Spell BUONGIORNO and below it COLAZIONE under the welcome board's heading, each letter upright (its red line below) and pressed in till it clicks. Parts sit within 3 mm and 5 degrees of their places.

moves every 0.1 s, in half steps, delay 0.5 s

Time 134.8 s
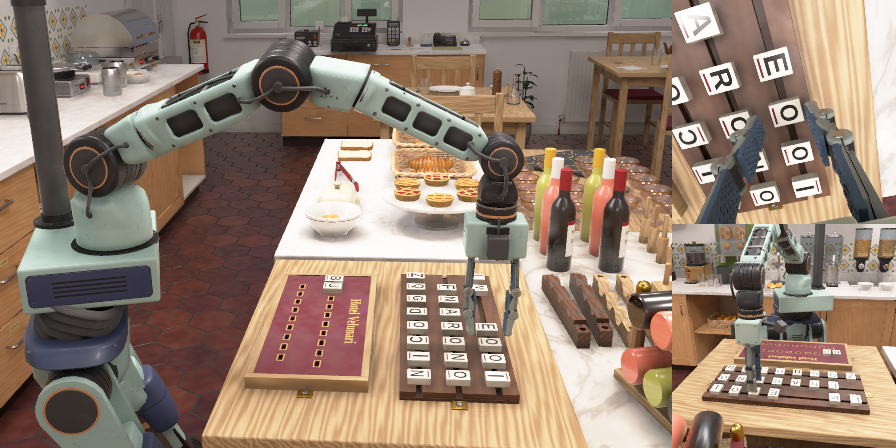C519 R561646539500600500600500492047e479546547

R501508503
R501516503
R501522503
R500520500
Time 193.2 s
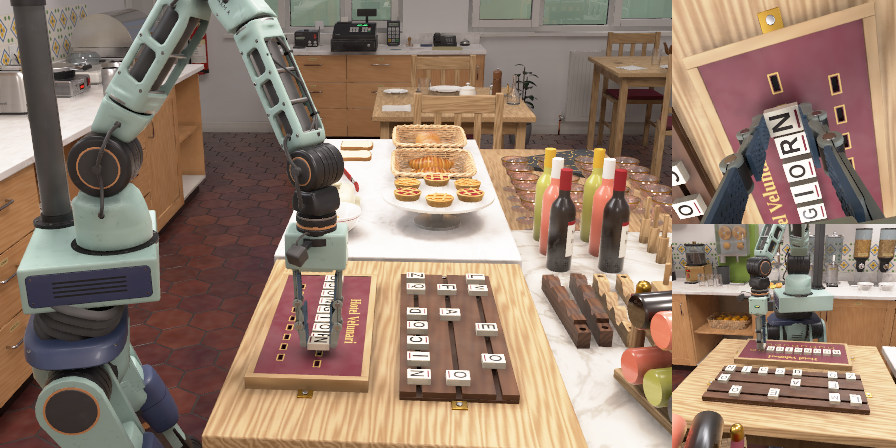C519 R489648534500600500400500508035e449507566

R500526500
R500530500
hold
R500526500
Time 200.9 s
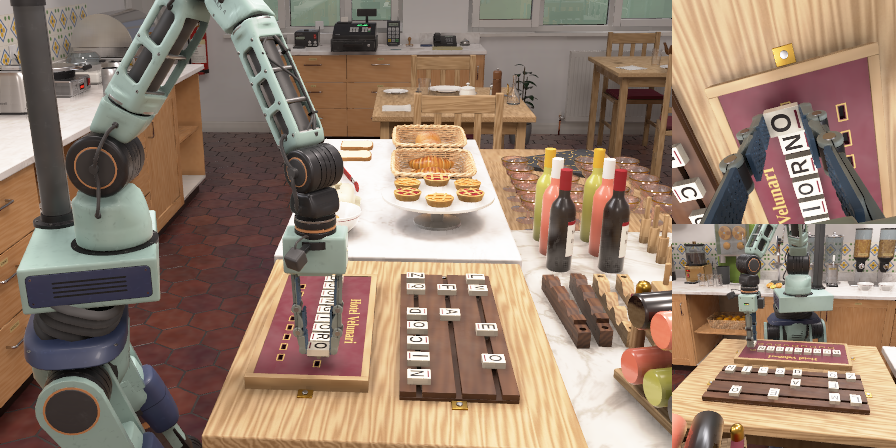C519 R489647525500600500400500507035e449508562

hold
R500502500500502500500
R502504501
R502510501
R500514500
R500516500
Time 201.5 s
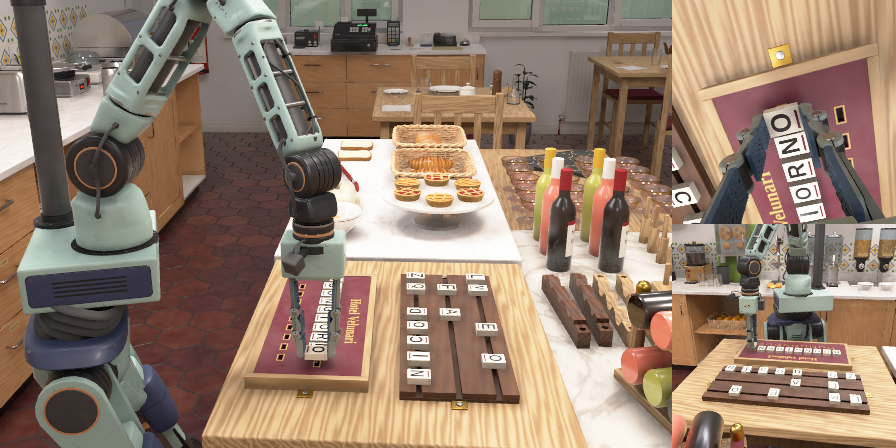C519 R489648525500600500400500507035e450508562

R500516500
R500518500
R500520500
R500526500
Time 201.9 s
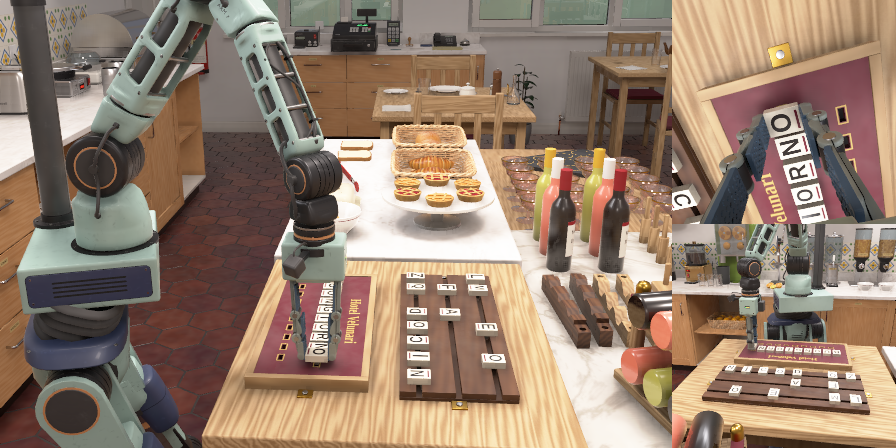C519 R489650526500600500400500508035e451509562

R500530500
hold
R502526501
R500514500
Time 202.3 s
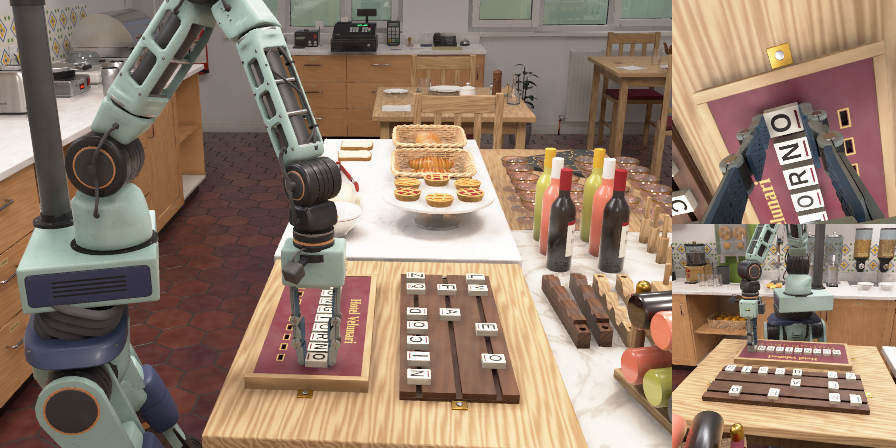C519 R489651526500600500400500508035e452510561

R500500500
R500496500
hold
hold
R500500500
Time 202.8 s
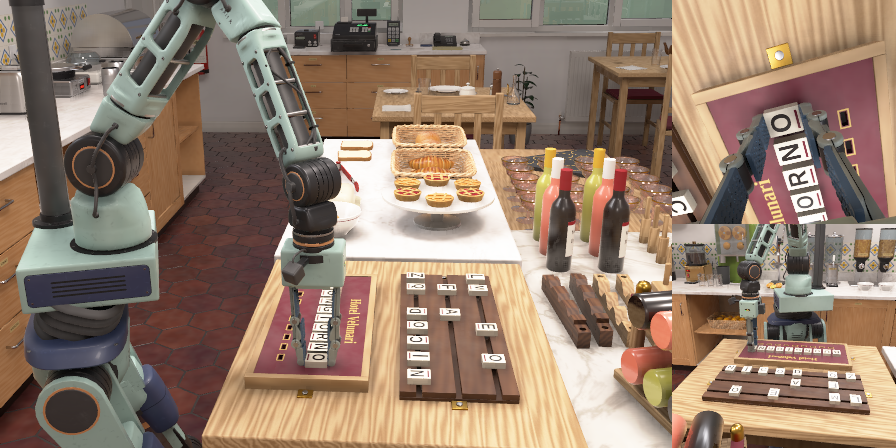C519 R489652526500600500400500508035e452510561

hold
hold
hold
R500500500500500500512
hold
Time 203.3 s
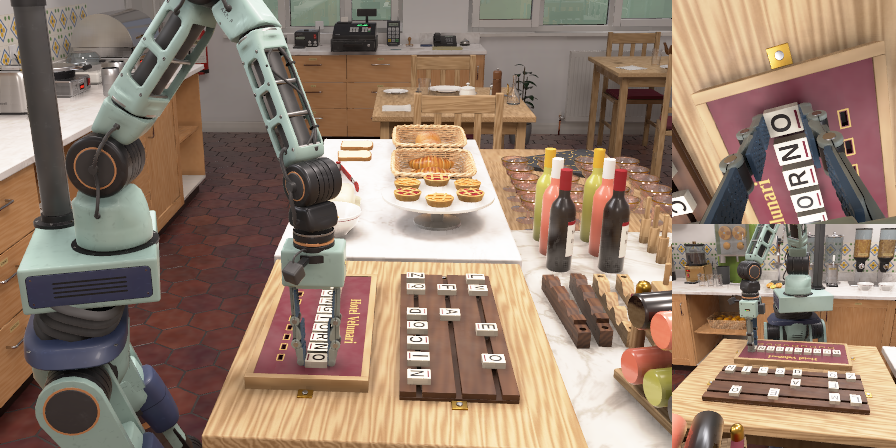C519 R489652526500600500400500508035e452510561

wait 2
R500494500
R500482500
R504470502
R509466504
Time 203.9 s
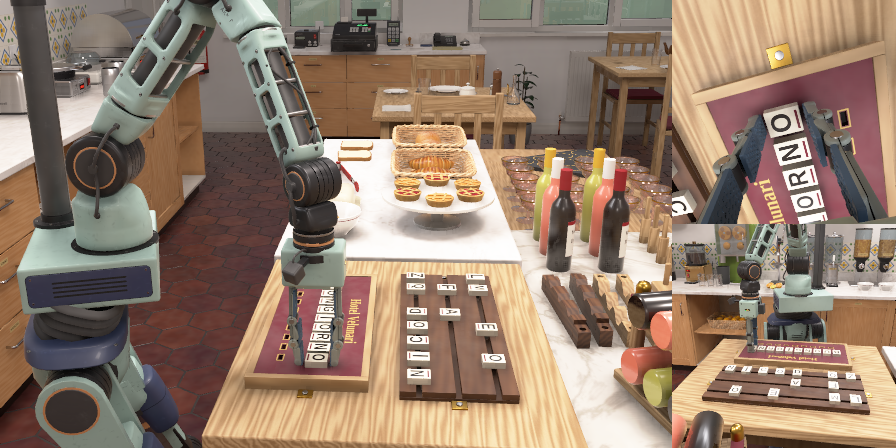C519 R489652526500600500400500508047e452510561

R520468509
R535474514
R550482520
R566490525
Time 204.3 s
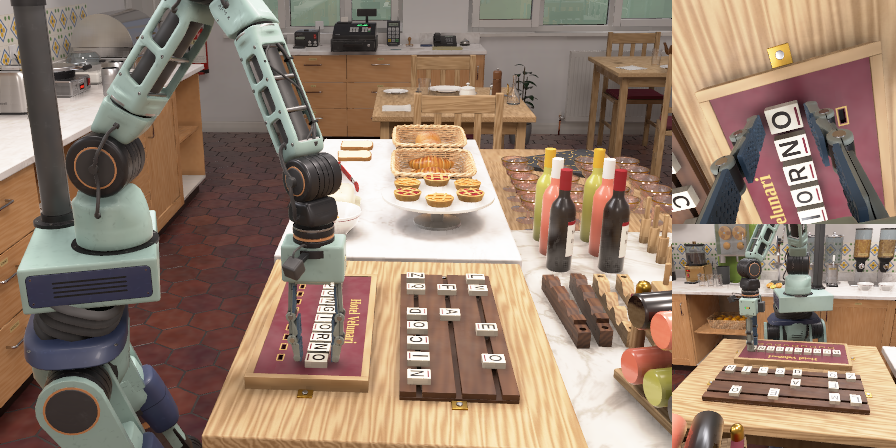C519 R489648526500600500400500508047e450508562

R578494531
R584498533
R584502533
R582504532501498498500
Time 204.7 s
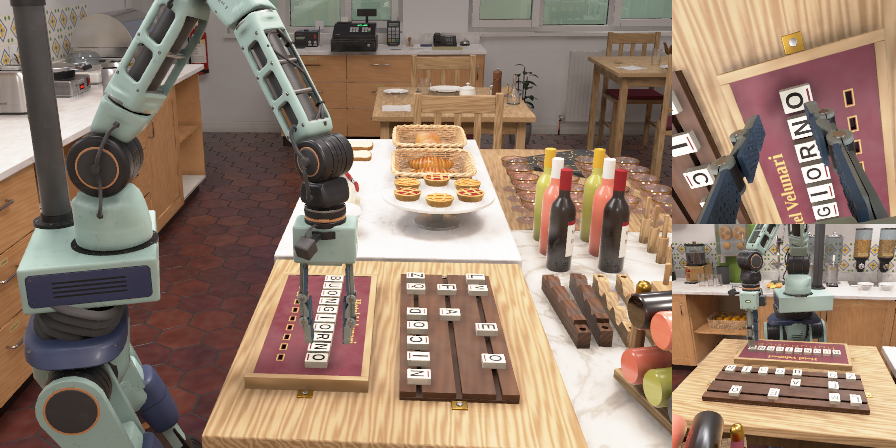C519 R496642528500600500400500508047e449507565

R576508530
R567512528
R550518520
R532520512
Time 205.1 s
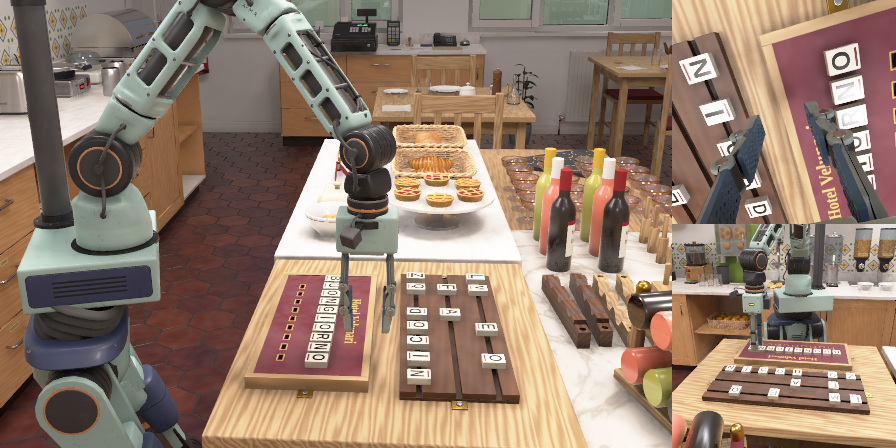C519 R514641535499600500400499508047e458514570

R517516506
R509510504
R504504502
hold
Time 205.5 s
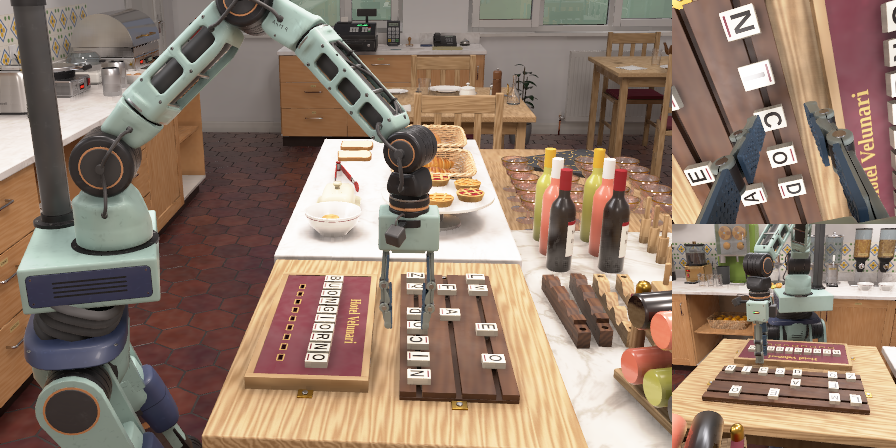C519 R528644540499600500400499508047e466521572

hold
R500510500
R500520500
R501524498
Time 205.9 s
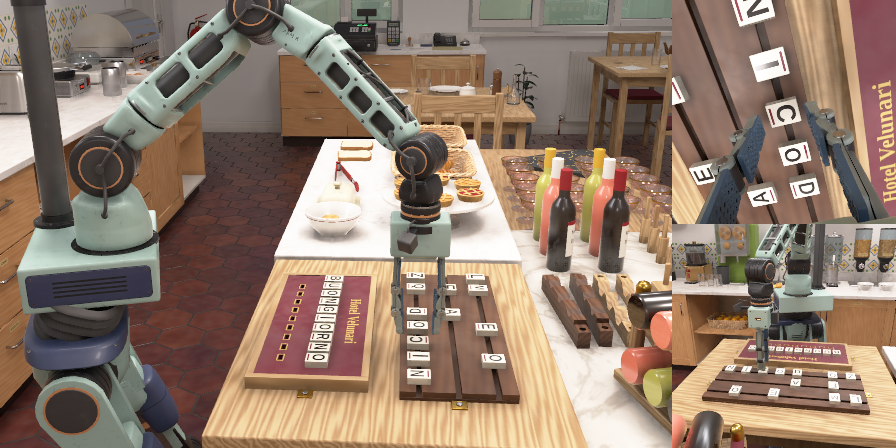C519 R531647541500600500400500508047e468523572

R500522500
R500516500
R500512500500500500479
hold
hold
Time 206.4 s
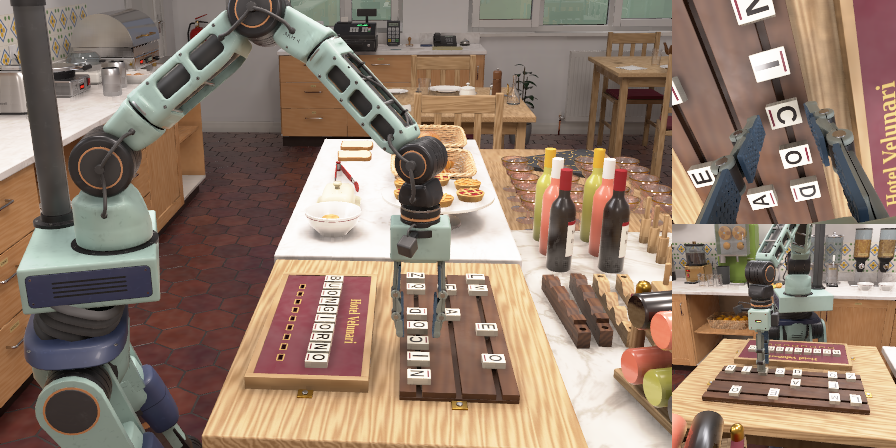C519 R531649541500600500400500508047e469524572

hold
hold
hold
R500498500
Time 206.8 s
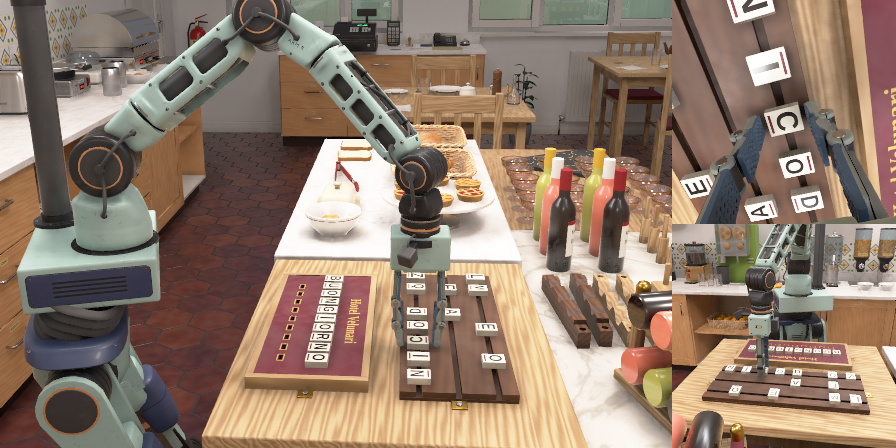C519 R531653541500600500400500508045e470527572

R500486500
R499472502500498500500
R496464505500492500500
R491462511500482500500
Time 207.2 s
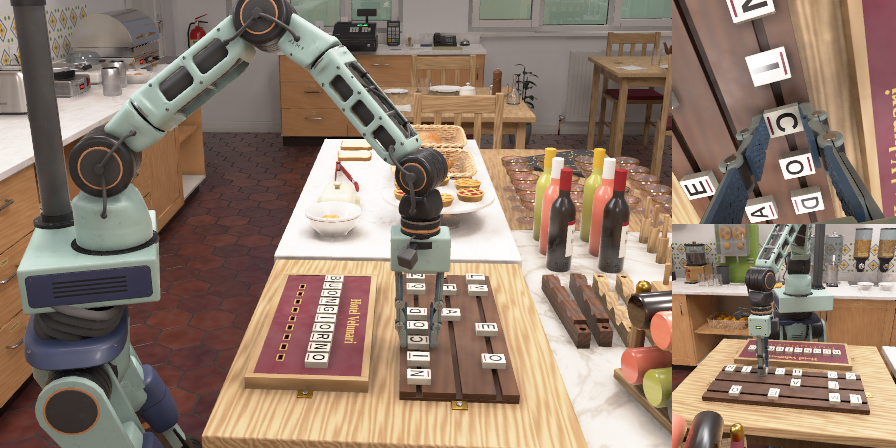C519 R531653541500600500400500508035e470526572

R481468522499466502500
R473474532499448502500
R461484544499428502500
R454492554502414501500
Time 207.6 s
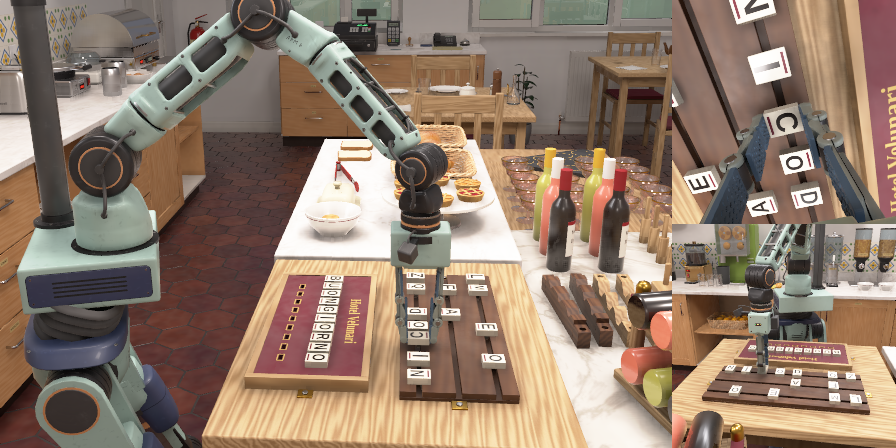C519 R531649541500600500400500506035e468524572

R452498558502408501500
R450500557499404502500
R450500557499404502500
R450500559501404503500
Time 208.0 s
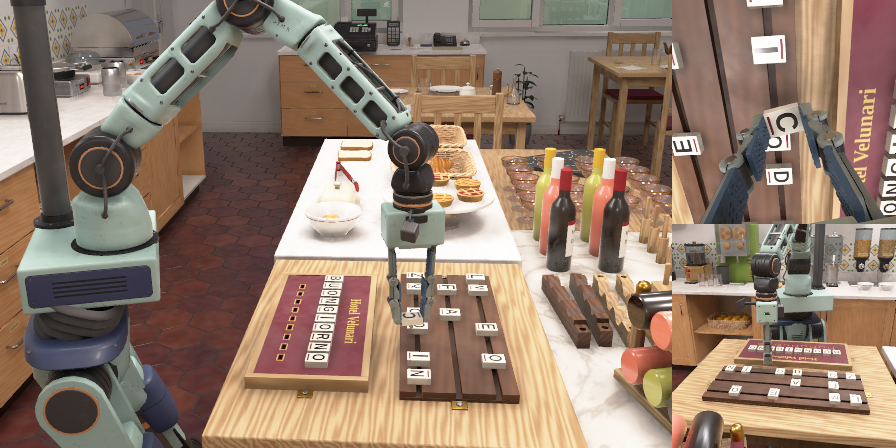C519 R527643546500600500402500482035e463518573

R450500557501406503500
R450500557502404501500
R452500558502406501500
R452500558500404500500
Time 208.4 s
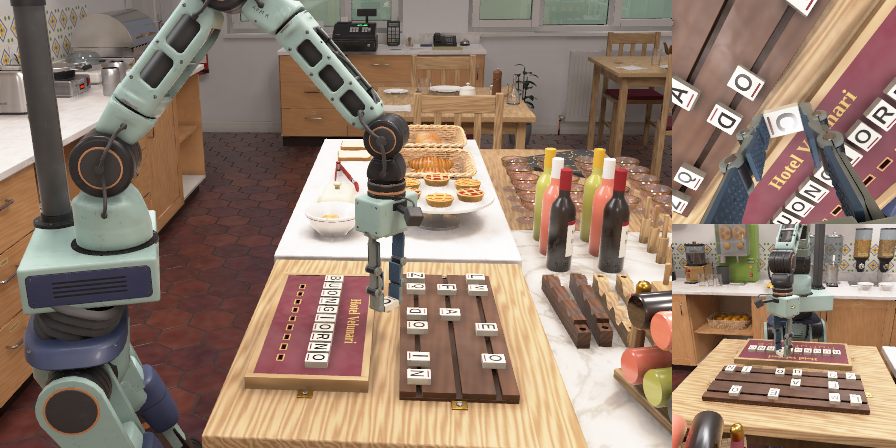C519 R517642558500600500435500424035e454511572

R450500557499406502500
R450500557501406503500
R452500558501408503500
R452502558502410501500
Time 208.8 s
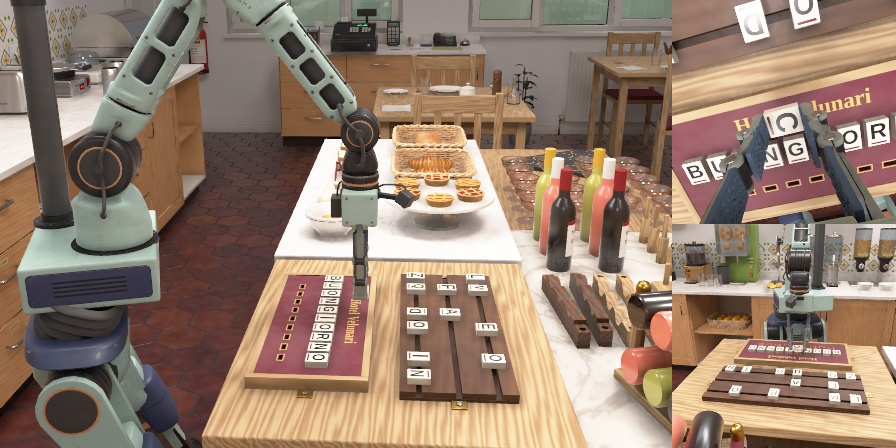C519 R506641571500600500502500400035e447506571

R452504558502420501500
R453506556502438501500
R456514548500456500500
R468520538500474500500
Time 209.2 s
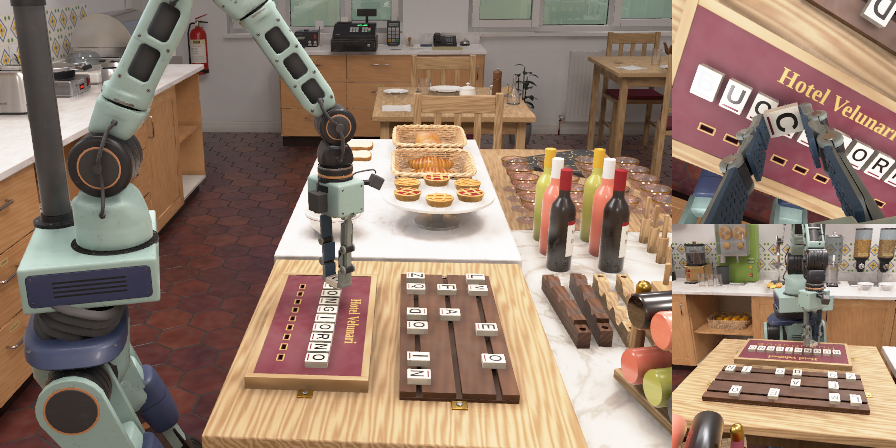C519 R496641584500600500569500427035e442503572

R477522527501486503500
R486522516
R492516507500500500500
hold
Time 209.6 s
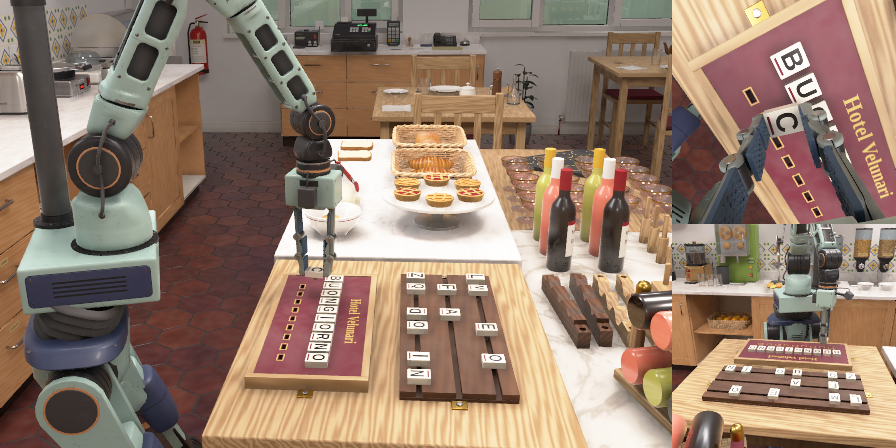C519 R484642598500600500598500483035e439502574

R500502500
hold
hold
hold
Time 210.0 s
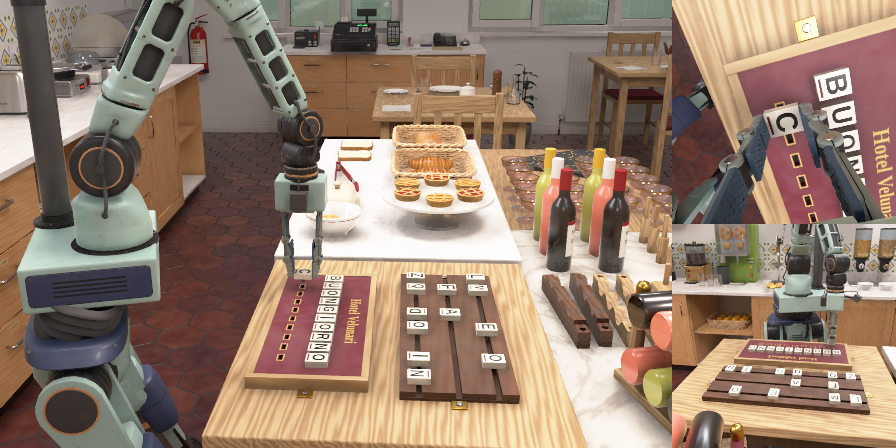C519 R480647603499600500600501492035e441503576

R500502500500498500500
R501506498
R501510498
R500512500
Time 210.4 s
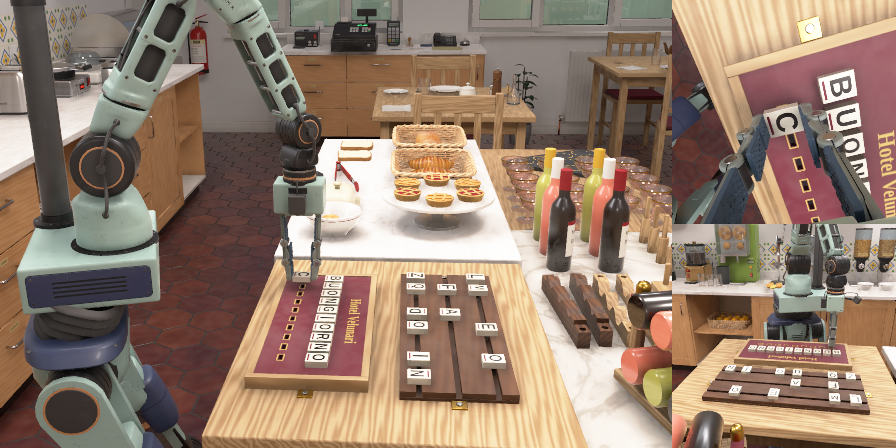C519 R480648603500600500600500492035e442503577

R500514500
R500516500
R500518500
R500520500
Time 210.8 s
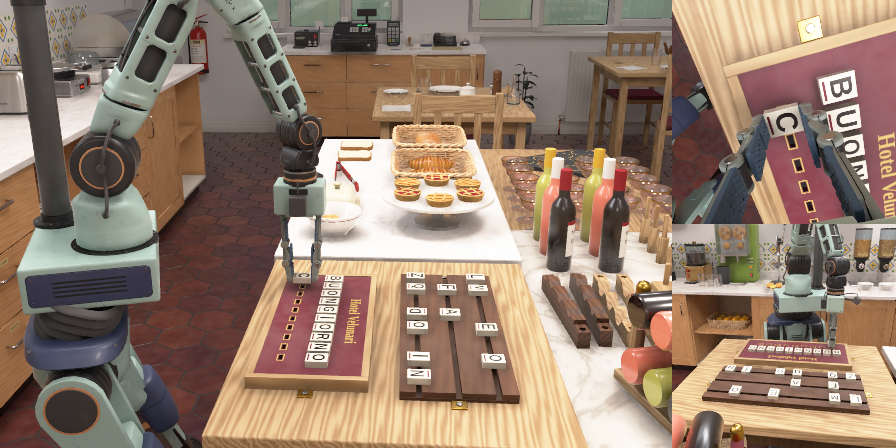C519 R480649603500600500600500493035e443504577

R501524498
R501530498
hold
R502526501
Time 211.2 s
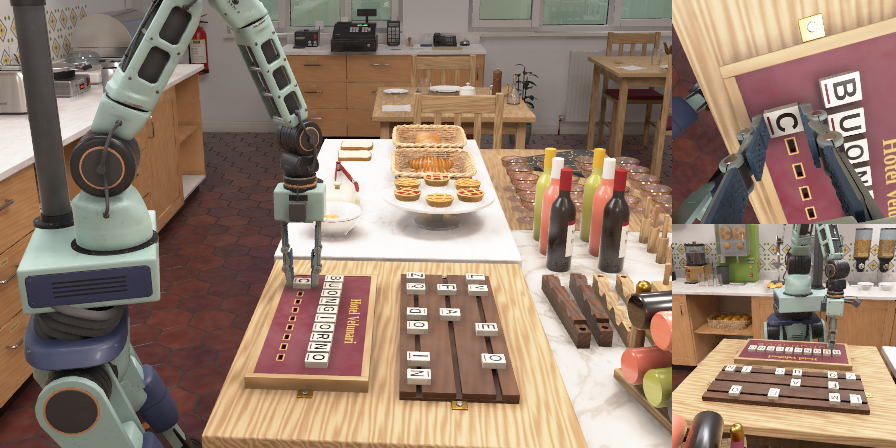C519 R480651603500600500600500493035e444505578

R502512501
R502500501
R500496500
hold
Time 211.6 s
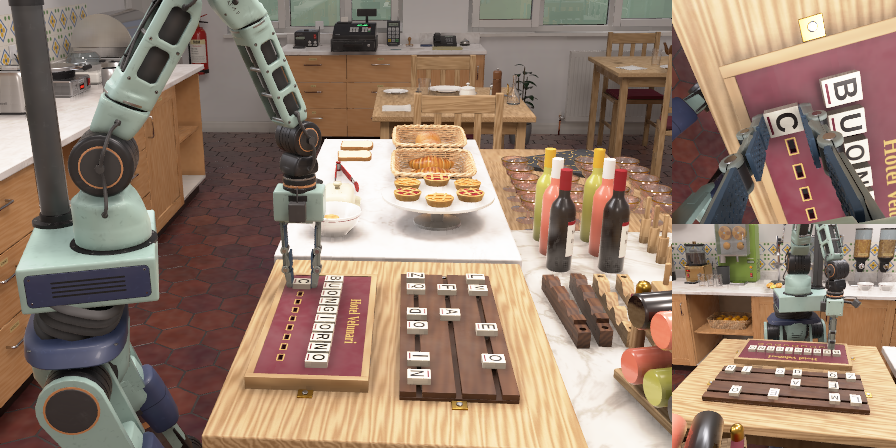C519 R479651603500600500600500493035e445505578

hold
R500500500
hold
hold
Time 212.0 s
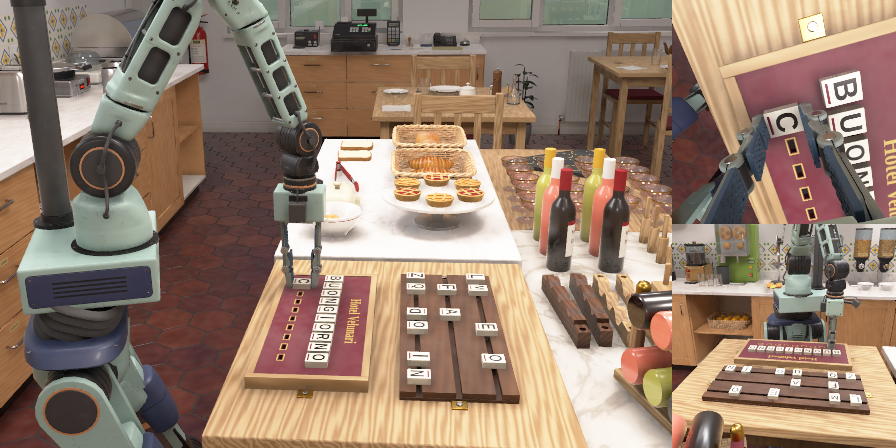C519 R479651603500600500600500493035e444505578

hold
R500500500500500500512
hold
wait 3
R500488500
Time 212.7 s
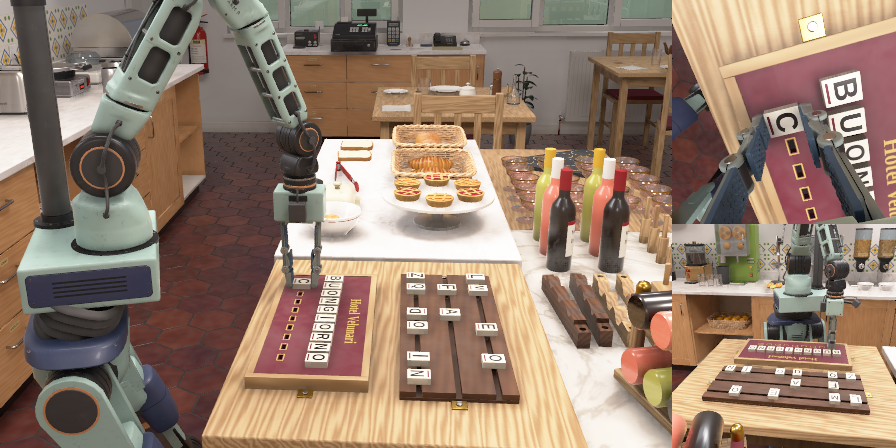C519 R479651603500600500600500493035e444505578

R502474501
R506466496
R511466490
R523470478
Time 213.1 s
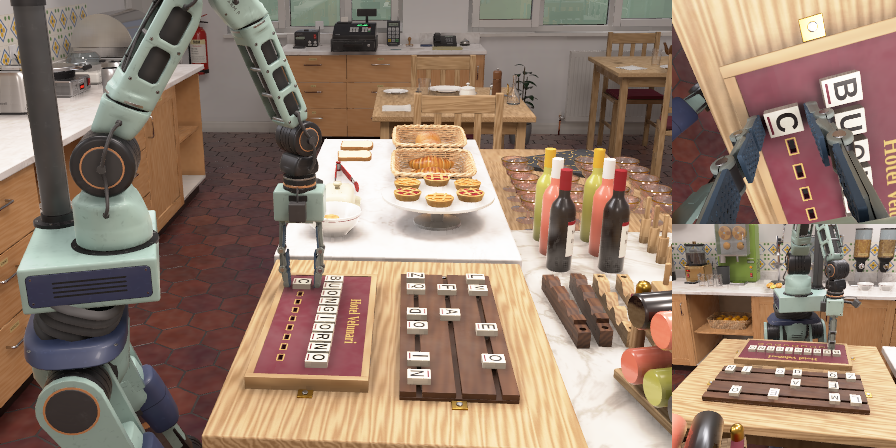C519 R479651603500600500600500493047e444505578

R537476466
R554486454
R566494442
R573498436
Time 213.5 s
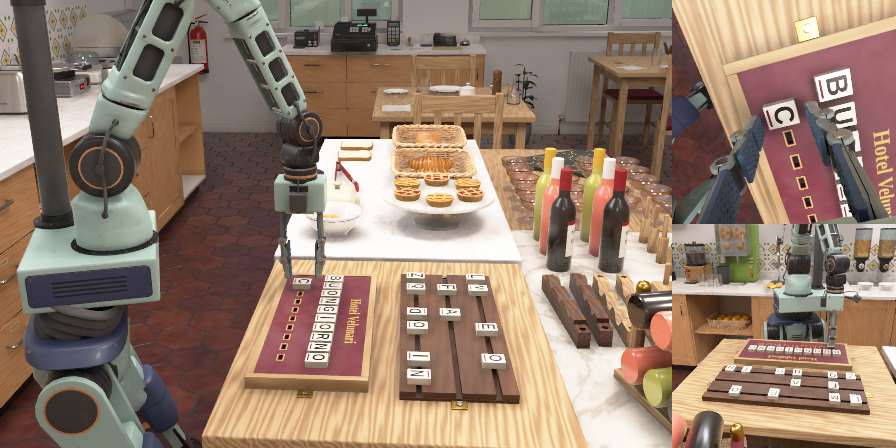C519 R480646602500600500600500493047e441503576

R573500436
R572500438
R573500436
R573500436
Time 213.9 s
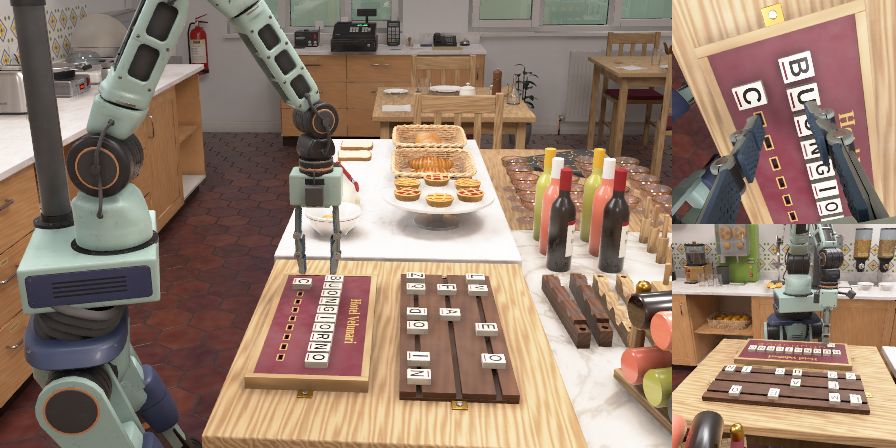C519 R490641594500600500600500493047e440502571

R573500436
R574502437
R572506438
R563512443
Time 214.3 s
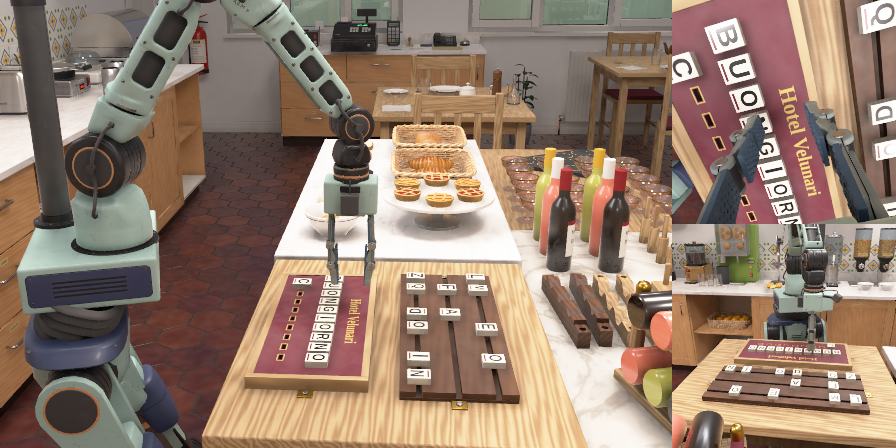C519 R506641580499600500600501493047e447506564

R552516453
R535518470
R521518483
R511514490
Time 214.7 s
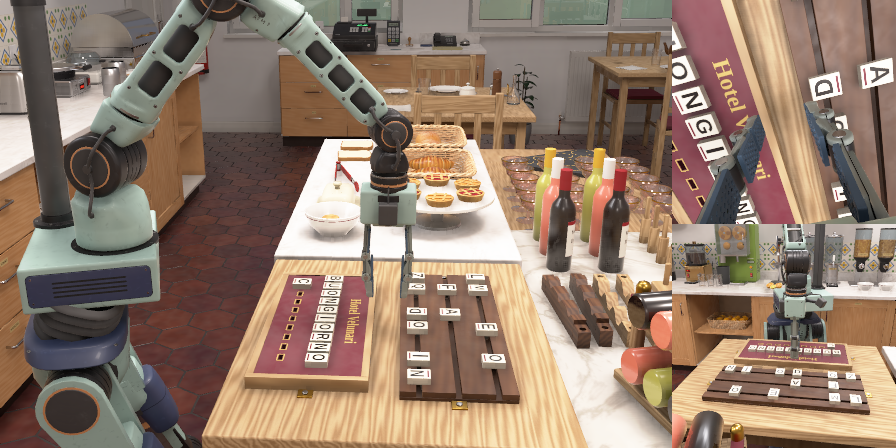C519 R523641564499600500600501492047e458515556

R506508496
hold
R500500500
hold
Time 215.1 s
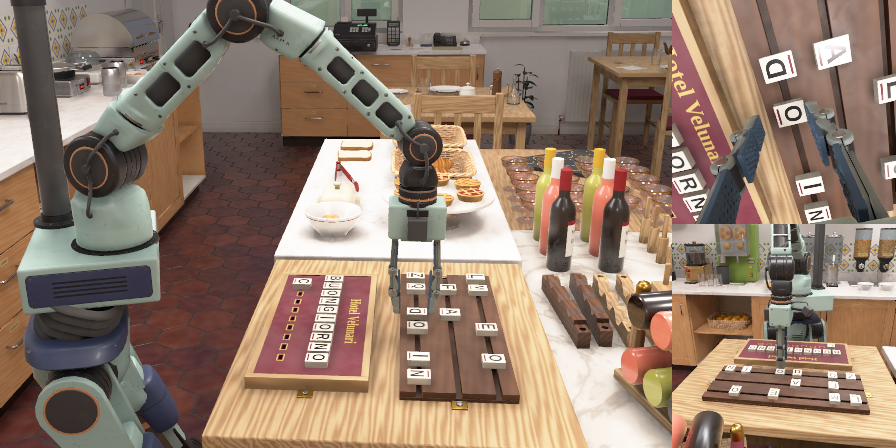C519 R531645556499600501600501492047e463520552

hold
R500510500
R500520500
R500524500
R500522500
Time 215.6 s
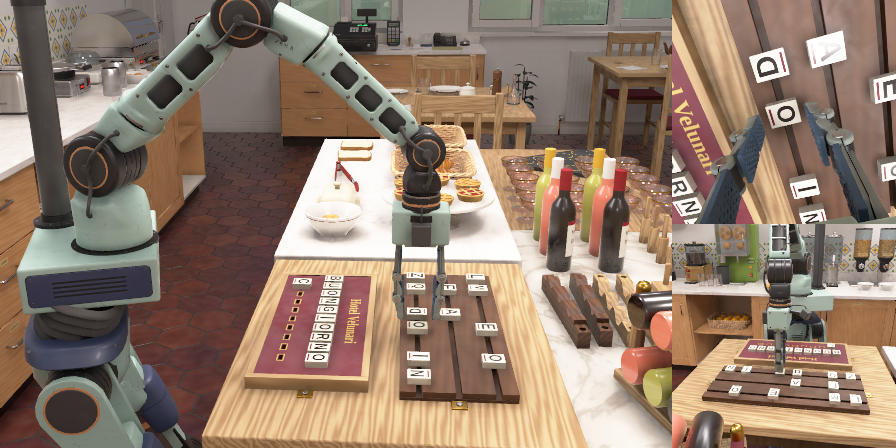C519 R533646556500600500600500492047e464522552

R500516500
R500510500
R500506500
hold
